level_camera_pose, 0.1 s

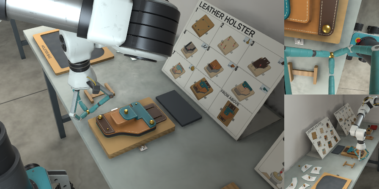R -176 706 721, 0 100 0, -99 0 -15, 10, tips 0 -11 166, 10 6 167, -10 5 166. Base. Camera 704, 0 64 76, 100 0 0
R456676430500600500401500485010t500500500i500500500m500500500 B500500500

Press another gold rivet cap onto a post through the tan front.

R456674430500600500401500485000t500504498i494496496m506497496
